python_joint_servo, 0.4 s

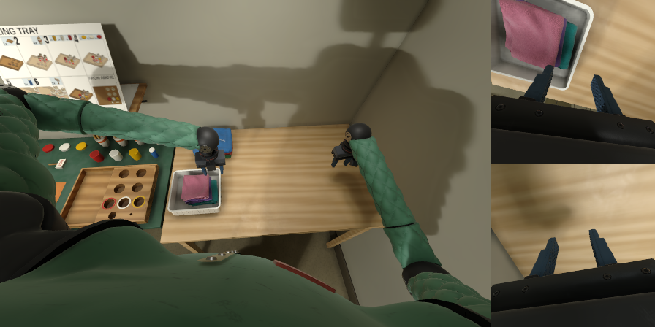R joints 18 29 -23 100 30 -105 5, 715 -305 921, 2 -7 -100, -34 94 -8, 48. L joints 68 59 -105 128 59 -73 -83, 508 249 976, -1 2 -100, 37 -93 -2, 59. Torso joints 932. Base. Camera 131 19 1678, 53 13 -84, 23 -97 0
right.servo_j([0.320, 0.504, -0.410, 1.752, 0.520, -1.831, 0.093])
right.gripper.move(0.048)
left.servo_j([1.193, 1.035, -1.824, 2.240, 1.037, -1.279, -1.447])
left.gripper.move(0.059)
torso.move(0.932)
base.move(0.000, 0.000, 0.000)

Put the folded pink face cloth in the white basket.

right.servo_j([0.328, 0.502, -0.409, 1.776, 0.523, -1.862, 0.105])
right.gripper.move(0.062)
left.servo_j([1.209, 0.922, -1.779, 2.248, 1.070, -1.339, -1.262])
left.gripper.move(0.071)
